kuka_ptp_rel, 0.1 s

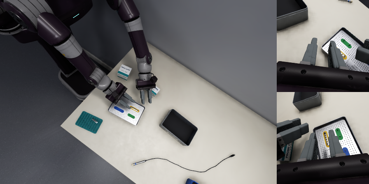R joints -12 41 50 57 -7 -24 -163, 665 -48 82, 79 22 -56, 15 -97 -18, 28. L joints -6 70 11 60 112 27 46, 717 28 70, 65 -49 -57, -60 -80 0, 28. Torso joints 764. Camera 742 -214 726, -13 35 -93, 73 66 15

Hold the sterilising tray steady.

R: PTP_REL {A1 -0.12, A2 1.76, A3 -0.61, A4 -1.40, A5 0.20, A6 0.43, A7 -1.90}
L: PTP_REL {A1 -0.37, A2 2.20, A3 -1.46, A4 -1.83, A5 -1.59, A6 -0.61, A7 2.10}
